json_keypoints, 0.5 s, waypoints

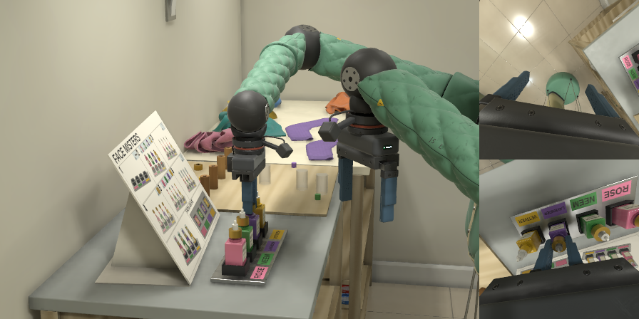R 648 153 100, 0 -1 -100, 8 100 -1, 25. L 395 518 236, 0 0 -100, 57 -82 0, 110. Camera 370 1767 642, 18 -95 -26, -98 -18 -1
{"right": {"points": [648.6, 153.2, 220.4, 646.5, 130.1, 100.6, 650.2, 175.0, 100.3]}, "left": {"points": [394.7, 517.6, 355.6, 431.6, 464.1, 235.6, 358.0, 571.2, 235.6]}}

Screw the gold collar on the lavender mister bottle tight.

{"right": {"points": [649.5, 152.0, 219.9, 641.1, 145.8, 99.9, 656.6, 158.4, 99.8]}, "left": {"points": [394.6, 517.7, 355.6, 431.5, 464.1, 235.7, 357.9, 571.3, 235.6]}}
